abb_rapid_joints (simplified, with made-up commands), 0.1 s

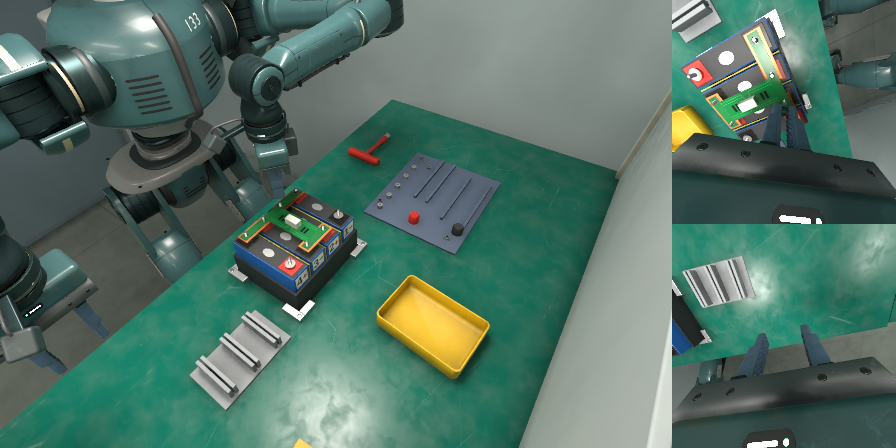R joints 101 75 -89 110 -84 99 -150, 400 -372 992, 0 0 -100, 8 -100 0, 46. L joints 99 18 -93 111 -81 86 149, 352 3 956, -1 0 -100, -84 55 0, 9. Torso joints 356. Base. Camera 791 -312 1425, -47 49 -73, 76 65 -4
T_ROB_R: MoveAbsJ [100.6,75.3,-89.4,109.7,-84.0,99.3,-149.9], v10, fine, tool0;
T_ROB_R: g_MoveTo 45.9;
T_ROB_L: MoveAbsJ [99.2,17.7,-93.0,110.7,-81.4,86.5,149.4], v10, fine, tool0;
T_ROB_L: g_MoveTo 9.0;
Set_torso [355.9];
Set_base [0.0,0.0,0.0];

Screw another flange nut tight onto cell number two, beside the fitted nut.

T_ROB_L: MoveAbsJ [98.7,17.7,-93.4,110.8,-82.0,86.1,149.4], v20, fine, tool0;
T_ROB_L: g_MoveTo 0.1;
